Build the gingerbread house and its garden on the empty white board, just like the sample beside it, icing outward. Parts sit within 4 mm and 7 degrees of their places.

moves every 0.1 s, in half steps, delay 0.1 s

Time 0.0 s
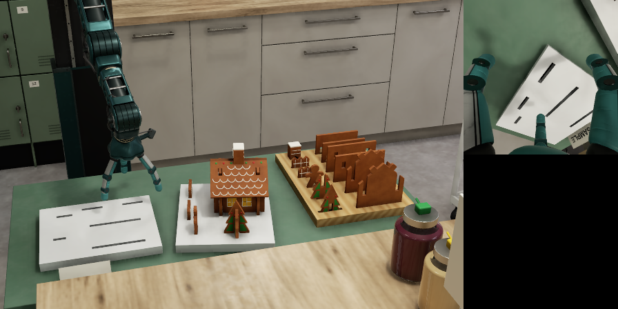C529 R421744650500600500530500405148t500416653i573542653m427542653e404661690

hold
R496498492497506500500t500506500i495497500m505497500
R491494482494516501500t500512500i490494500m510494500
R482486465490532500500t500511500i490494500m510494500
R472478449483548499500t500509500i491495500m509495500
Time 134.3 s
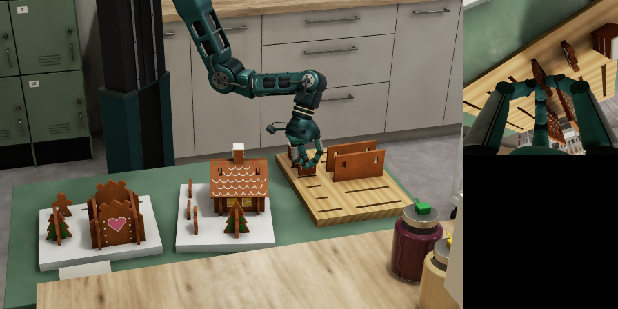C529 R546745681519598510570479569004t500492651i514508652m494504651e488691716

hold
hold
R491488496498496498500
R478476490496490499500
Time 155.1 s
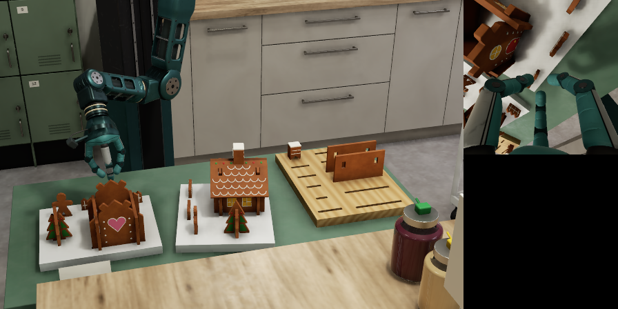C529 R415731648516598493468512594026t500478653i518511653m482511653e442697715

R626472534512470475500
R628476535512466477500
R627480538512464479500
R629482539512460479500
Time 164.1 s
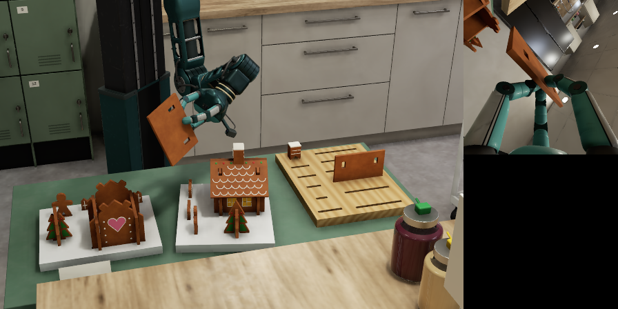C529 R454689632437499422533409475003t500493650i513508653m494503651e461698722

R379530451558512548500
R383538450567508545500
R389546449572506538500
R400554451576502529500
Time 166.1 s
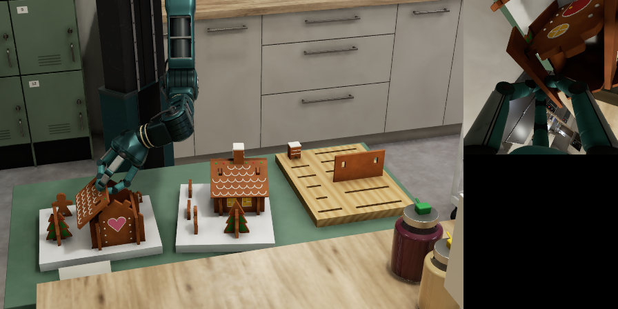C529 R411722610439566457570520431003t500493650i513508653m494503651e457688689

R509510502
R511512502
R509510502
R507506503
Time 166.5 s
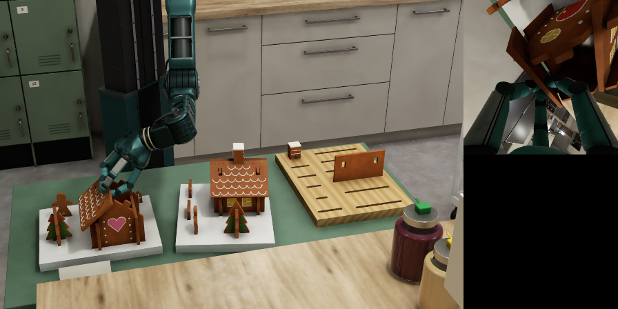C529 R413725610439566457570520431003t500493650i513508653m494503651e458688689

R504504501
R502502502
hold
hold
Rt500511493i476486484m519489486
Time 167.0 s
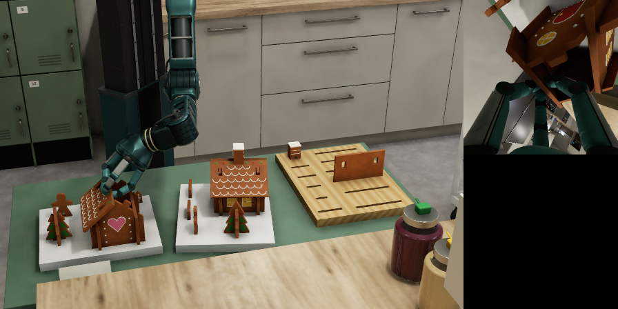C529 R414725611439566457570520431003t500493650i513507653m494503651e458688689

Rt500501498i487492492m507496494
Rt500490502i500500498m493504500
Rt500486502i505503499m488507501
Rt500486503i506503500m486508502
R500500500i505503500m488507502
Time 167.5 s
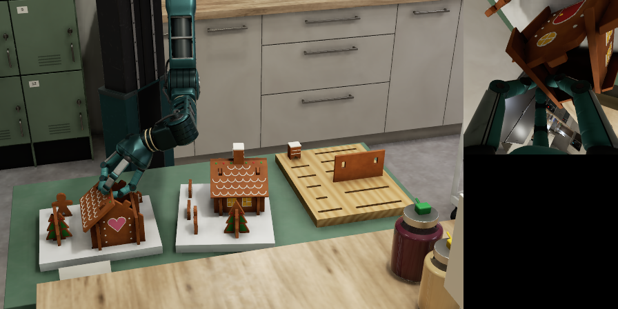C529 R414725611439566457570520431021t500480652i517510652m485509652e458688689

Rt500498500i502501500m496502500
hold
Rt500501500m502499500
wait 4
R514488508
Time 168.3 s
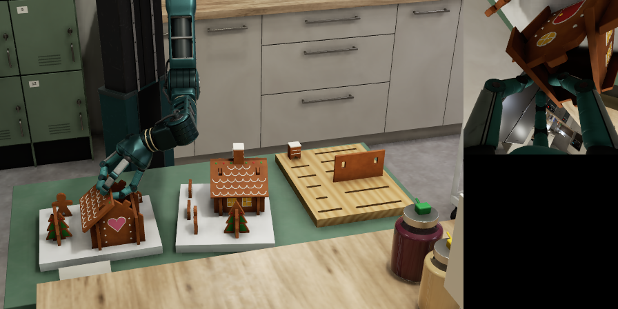C529 R414725611439566457570520431027t500478653i519511652m481511653e458688689

R528476517
R539466525502494500500
R545462532504488499500
R563462543508474501500
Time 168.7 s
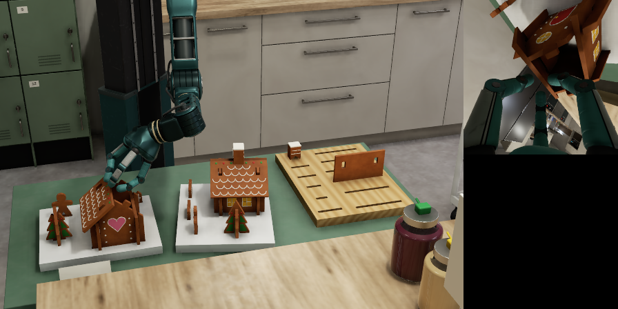C529 R420720614440567456572520433027t500478653i519511652m481511653e459690692

R579466555513460502500
R593470564515448503500
R602472571517444503500
R609476574521440502500
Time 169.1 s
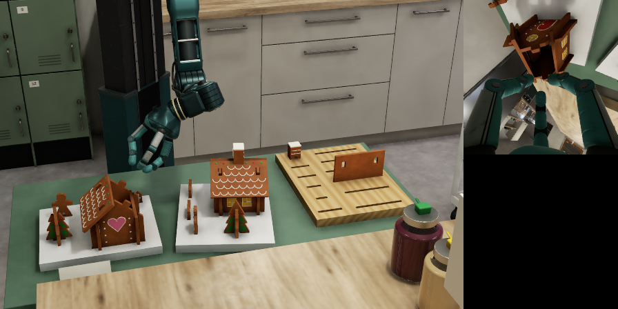C529 R437713626454571446587526459027t500478653i519511652m481511653e461696707

R610478569521436502500
R610482567521430504500
R612484565519428505500
R615486562520424507500
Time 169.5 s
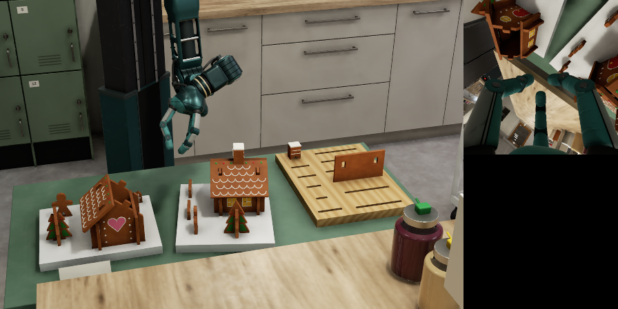C529 R463709642481579442594532513027t500478653i519511652m481511653e458699727

R617490560518420507500
R620494553516418507500
R621496549512418508500
R626502542510418508500
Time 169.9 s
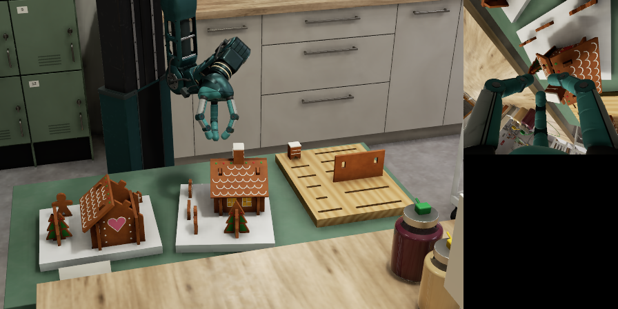C529 R484707652505584446574533558027t500478653i519511652m481511653e454699732

R627510538507418507500
R628522533507422505500
R628532533507424503500
R626542532508428501500
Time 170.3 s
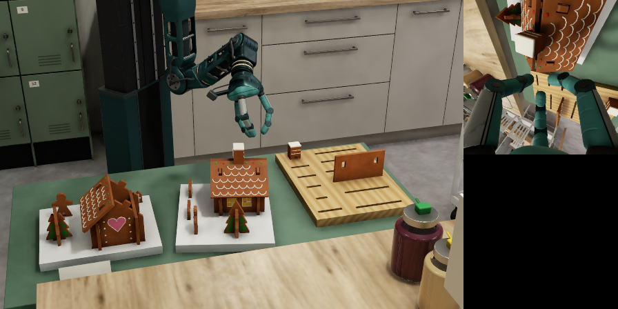C529 R514711661528588462523532592027t500478653i519511652m481511653e454699731

R622550531509432496500
R617560529512438488500
R613566528515444481500
R609574527523452469500
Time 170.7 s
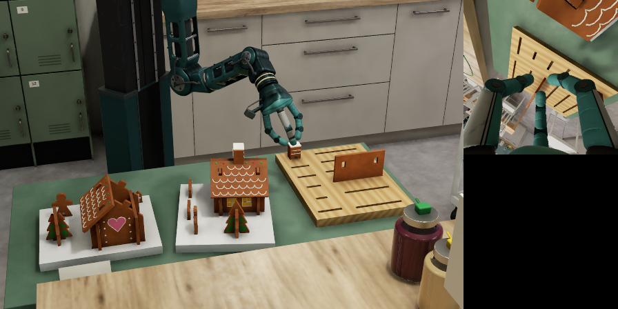C529 R538722669545588485482525595027t500478653i519511652m481511653e458699729

R602578526531464460500
R581574522538482452500
R559562513542498450500
R536542506537508459500
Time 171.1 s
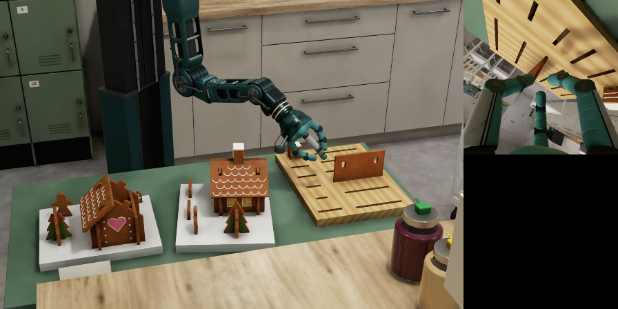C529 R554735674566574511471512595027t500478653i519511652m481511653e460699727

R520526500529510470500
R510512500515506483500
hold
hold
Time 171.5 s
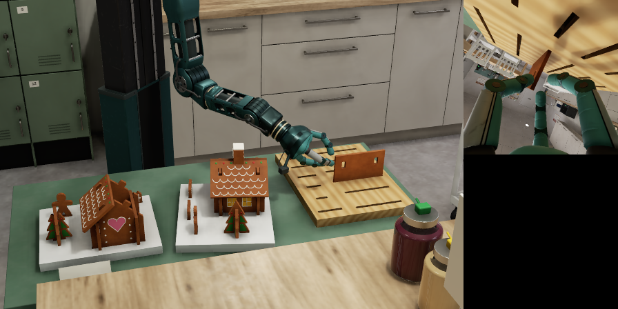C529 R559739675579559519476501597027t500478653i519511652m481511653e461699726

hold
R506504501
R513510502
R521516504
R525518506t500503500i498499500m503499500
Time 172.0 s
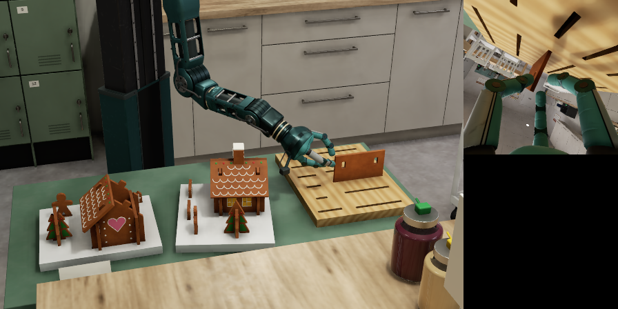C529 R560741675579559519476501597027t500478653i519511652m481511653e462699725

R523518506t500505500i496498500m504497500
R517512503t500505500
R509506502t500505500i496498500m505497500
Rt500505500i496498500m505497500
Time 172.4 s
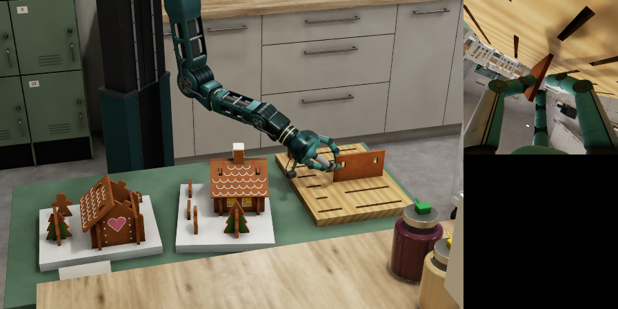C529 R564744676579559519476501597019t500483653i516509652m485509653e464698724

Rt500505500i496498500m505497500
Rt500500499i496498500m505497500
Ri495497500m506496499
Rt500500499i500500499m507496499
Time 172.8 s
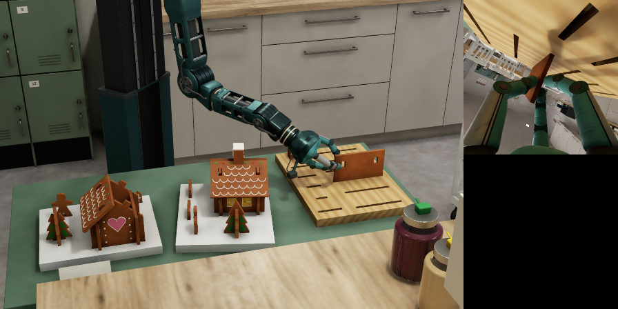C529 R565744676579559519476501597012t500484653i512507653m488507654e464698723

Ri499499499m503498498
Rt500510496i491495495m509495494
Rt500517491i482490489m517490487
Rt500521488i477487484m523486483
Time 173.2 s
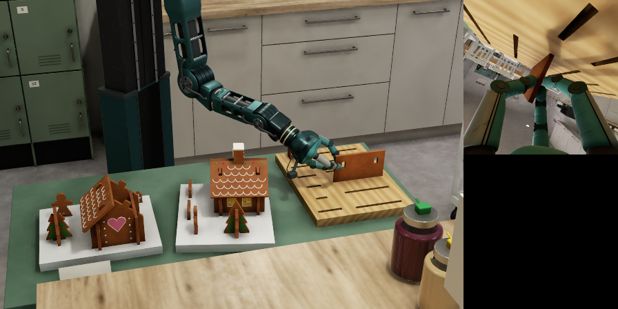C529 R565744676579559519476501597006t500484653i509505651m492505652e464698724

Ri481489486m521487484
Ri482489487m520488485
R500496500t500520489i483489487
R500490500i483489487m519488486
R500476500i483489487m519488486
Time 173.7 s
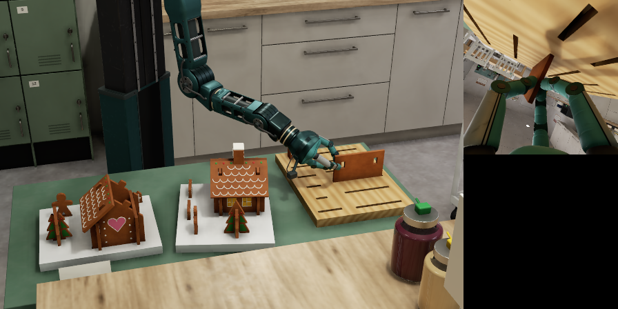C529 R565744676579559519476501597003t500485652i506504650m494504651e464698724

R498464500i483489487m518487486
R498454500i483488487m518487486
R498452498i483488487m518487486
R500466500502500500500i484488488m518487486
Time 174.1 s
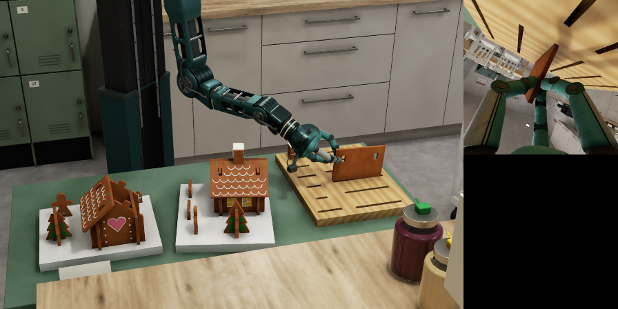C529 R564736676579559518477501597003t500485652i506504650m494504651e464698724

Ri484488488m518487486
Ri484488488m517486487
Ri481489486m521488484
hold
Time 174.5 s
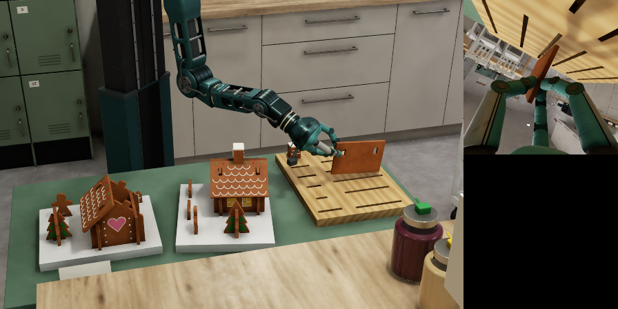C529 R565734676579559519476500597003t500485652i506504650m494503651e464698724

hold
R491484496499502496500
R480464491501504494500
R465438488502508489500
R452420484501512486500
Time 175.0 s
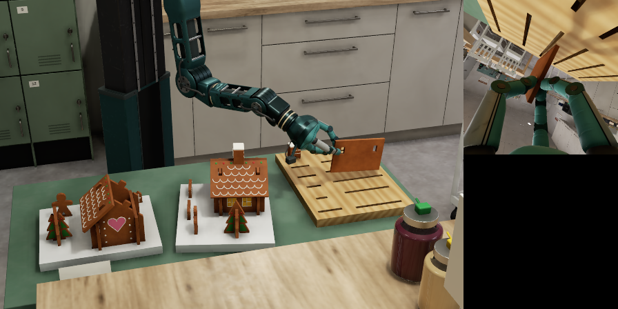C529 R562729675581557518478501598003t500485652i506504650m494503651e461699726

R441404478503514481500
R434398471503516481500
R427404467505518481500
R420412462509520482500
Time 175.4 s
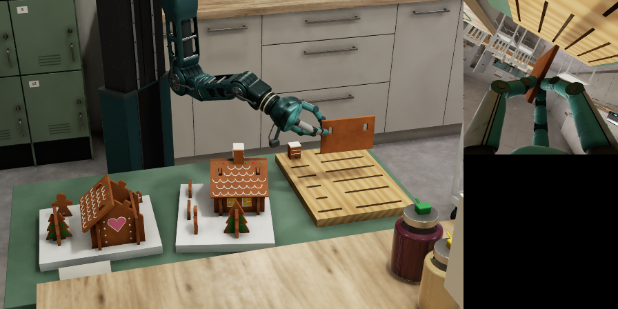C529 R550709670588546509489501599003t500485652i506504650m494503651e455699731

R409426458513526483500
R400438453513530483500
R392454453516534485500
R386464454516536485500
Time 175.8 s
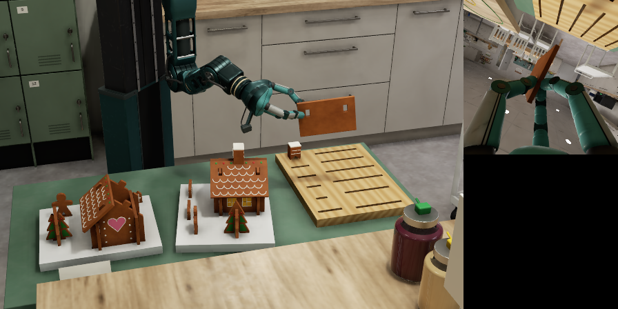C529 R531694661593535495508493599003t500485652i506504650m494503651e453699737

R384476454518538487500
R382484455518540487500
R380494457518542487500
R379502461518544489500
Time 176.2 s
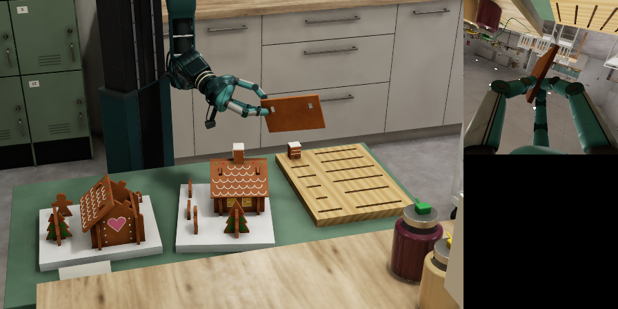C529 R507689651592528474533479592003t500485652i506504650m494503651e455698742

R378512465520544488500
R378520467521544490500
R378532469521542490500
R379540473523540490500
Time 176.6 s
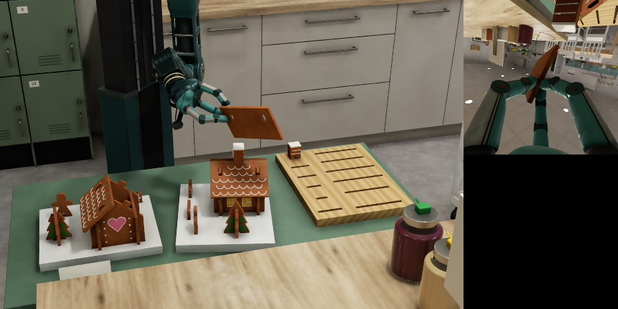C529 R482691644583526451556465575003t500485652i506504650m494503651e459698743

R382550477524538489500
R384554479524538487500
R385560481524536487500
R387562482524534485500
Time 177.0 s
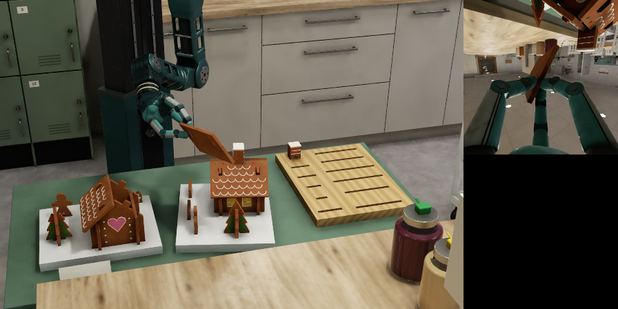C529 R458701639570529435569449551003t500485652i506504650m494503651e460699738

R389566484524530485500
R393568483523528484500
R403568481523524482500
R415562481521520482500
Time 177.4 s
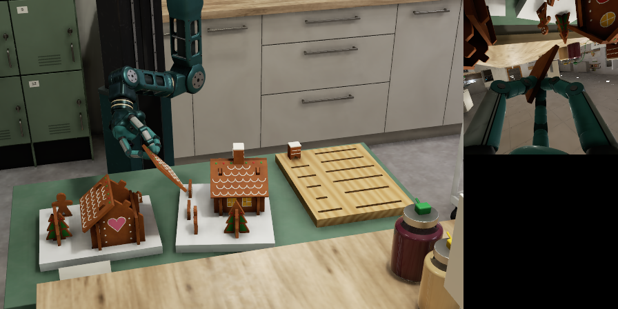C529 R435715635559533427570434527003t500485652i506504650m494503651e454699729

R438550483516512485500
R461534489512508488500
R482518493
hold
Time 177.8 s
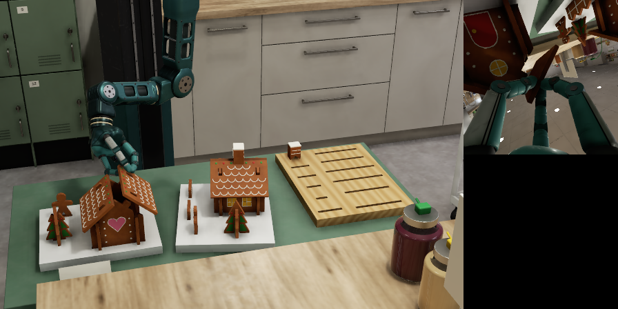C529 R423724632557535426564424514003t500485652i506504650m494503651e448698723

hold
R500498502
hold
R496502499500496500500
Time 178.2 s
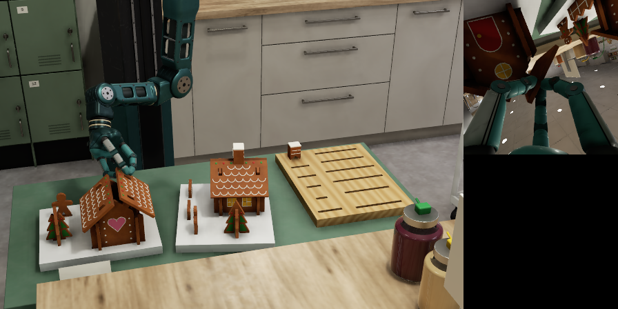C529 R423724632557535426564425513003t500485652i506504650m494503651e448698723

R493506497500494498500
R493506497
R496506499
R494506499
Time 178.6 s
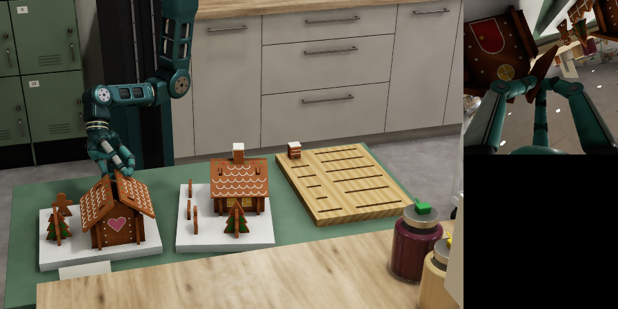C529 R422726631559535427563424515003t500485652i506504650m494503651e446698722

R492510499
R491510498
R491508498
R494506499
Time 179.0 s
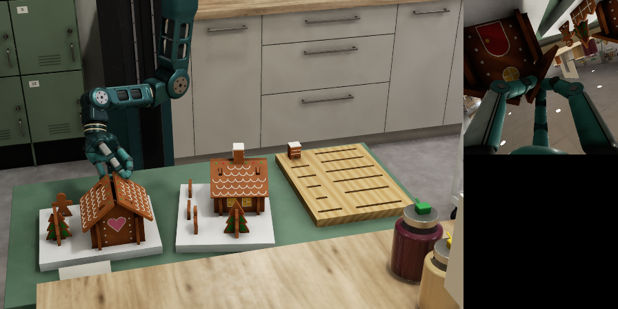C529 R420727631559535427563424515003t500485652i506504650m494503651e445698721

R496506499
hold
hold
hold
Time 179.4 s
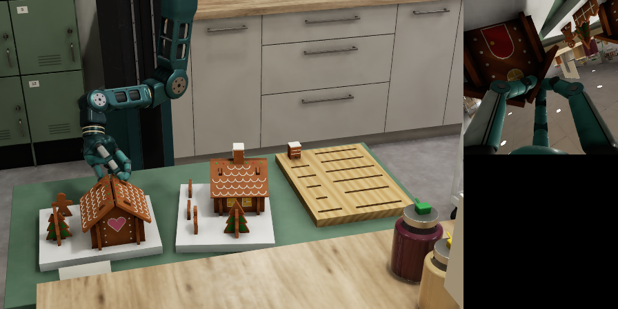C529 R420728631559535427563424515003t500485652i506504650m494503651e445698721

Rt500510495i490494494m511494493
Rt500501500i499500500m501500500
Rt500499500i501500500m499500500
Rt500499500i501501500m499501500
Rt500499499i502501499m499501499
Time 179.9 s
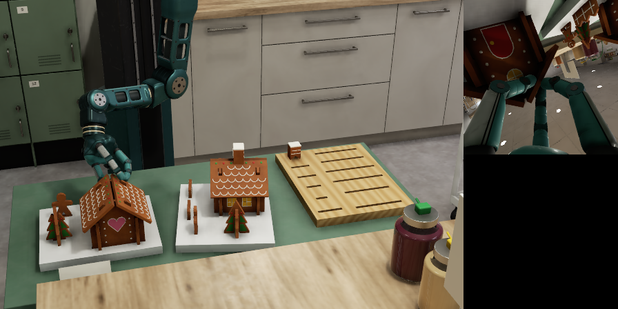C529 R420728631559535427563424515008t500482653i508505650m492505652e445698721

Rt500498499i502501499m498501499
Rt500494499i509505501m490506500
Rt500493500i511507502m487507501
Rt500497500
Rt500501500i504503501m495503501
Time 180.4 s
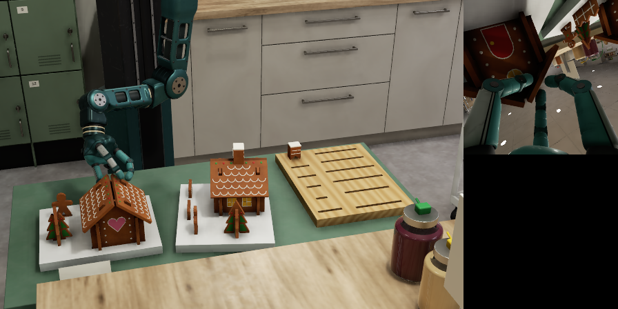C529 R420728631559535427563424515027t500476652i518510652m482511652e445698721

Rt500503500m500500501
hold
hold
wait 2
R488492514
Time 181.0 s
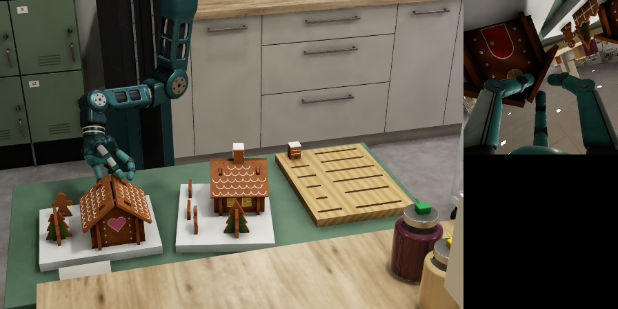C529 R420728631559535427563424515026t500479652i519511652m481511653e445698721

R476486527500498502500
R472480536504496509500
R478478537510492519500
R505478536516484530500
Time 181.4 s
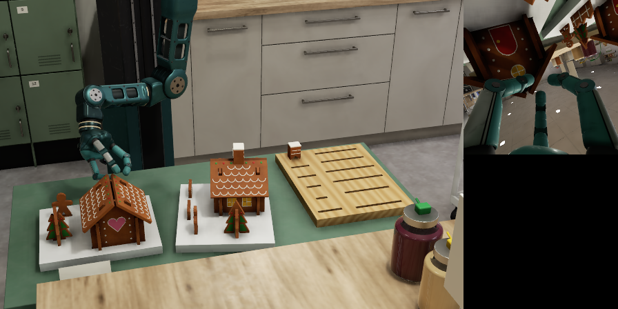C529 R415725636559538429566427515026t500479652i519511652m481511653e444698721

R537480536523474536500
R578484537527462538500
R605488540528456533500t500497500i503502500m497502499
R620492543525454528500t500491500i507504500m492504499
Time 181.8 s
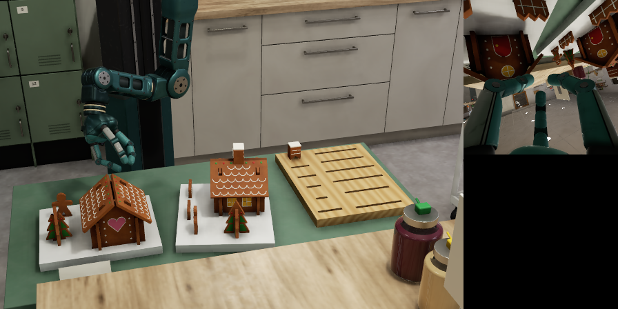C529 R425723644558563449579442519026t500479652i519511652m481511653e449698723

R624496544522452522500t500488501i510506501m490506500
R624498544519452517500t500491500
R622498547517452515500
R621500551515450514500i502501500
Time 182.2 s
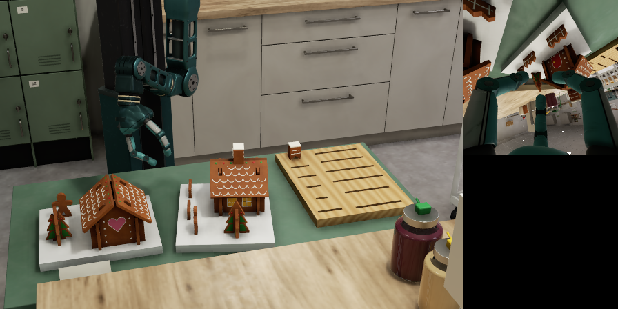C529 R450722655558579480579451537048t500467653i528516653m472516653e454699727

R617500552512450512500
R614502554510450510500
R607504553508450511500
R603506554506452509500
